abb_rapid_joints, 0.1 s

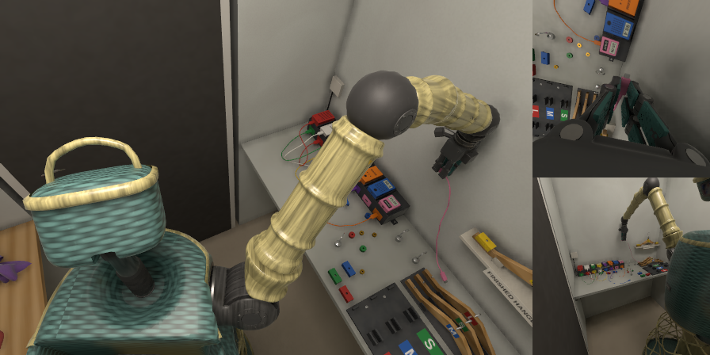R joints 159 20 -58 92 9 -54 90, 472 -848 376, 5 -10 -99, 44 -89 11, 13. Torso joints 668. Base. Camera -157 -211 1180, 58 -6 -81, -2 -100 6
MoveAbsJ [158.8,19.8,-57.5,92.0,9.0,-53.7,89.8], vmax, fine, tool0;
g_MoveTo 13.3;
Set_torso [667.9];
Set_base [0.0,0.0,0.0];

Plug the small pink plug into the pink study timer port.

MoveAbsJ [158.5,17.4,-58.5,90.1,10.5,-57.6,89.4], vmax, fine, tool0;
g_MoveTo 0.1;
Set_torso [668.8];
